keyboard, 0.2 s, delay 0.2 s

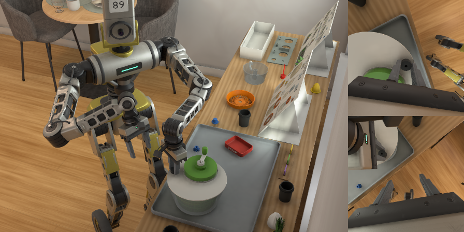R -142 1240 1385, 21 95 -22, -72 0 -70, 70. L -14 1317 1360, 0 100 0, -54 0 84, 27. Base. Camera 1461, -1 61 79, 100 1 0

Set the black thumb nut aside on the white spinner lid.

L> e1 z15
